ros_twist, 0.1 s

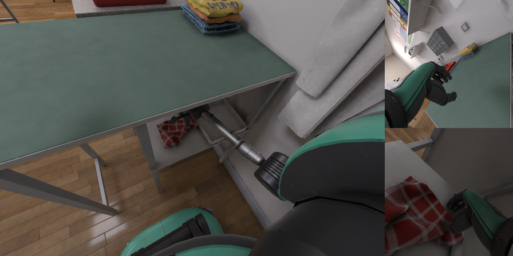R 572 -282 555, 1 -9 -100, 100 1 1, 38, tips 15 21 124, 20 74 125, 4 74 125, -13 71 122, -27 73 109. L 467 150 1092, 34 -41 -85, -54 65 -53, 35, tips 15 -22 124, 21 -72 126, 4 -72 126, -13 -73 122, -28 -74 109. Base. Head -28 45. Camera 165 -38 1195, 45 -33 -83, -46 -88 11

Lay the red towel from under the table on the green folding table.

right_twist: {linear: {x: 0.000, y: 0.000, z: 0.000}, angular: {x: 0.00, y: 0.00, z: 0.00}}
right_gripper: {position: 0.012}
right_thumb: {thumb_x: -0.005, thumb_y: 0.010, thumb_z: -0.007}
right_index: {index_x: 0.000, index_y: 0.000, index_z: 0.000}
right_middle: {middle_x: 0.000, middle_y: 0.000, middle_z: 0.000}
right_ring: {ring_x: 0.000, ring_y: 0.000, ring_z: 0.000}
right_little: {little_x: -0.001, little_y: -0.009, little_z: 0.000}
left_twist: {linear: {x: 0.000, y: 0.000, z: 0.000}, angular: {x: 0.00, y: 0.00, z: 0.00}}
left_gripper: {position: 0.036}
left_thumb: {thumb_x: 0.000, thumb_y: 0.000, thumb_z: 0.000}
left_index: {index_x: 0.000, index_y: 0.000, index_z: 0.000}
left_middle: {middle_x: 0.000, middle_y: 0.000, middle_z: 0.000}
left_ring: {ring_x: 0.000, ring_y: 0.000, ring_z: 0.000}
left_little: {little_x: 0.000, little_y: 0.000, little_z: 0.000}
cmd_vel: {linear: {x: 0.000, y: 0.000}, angular: {z: 0.00}}
head: {pan: 0.00, tilt: 0.00}
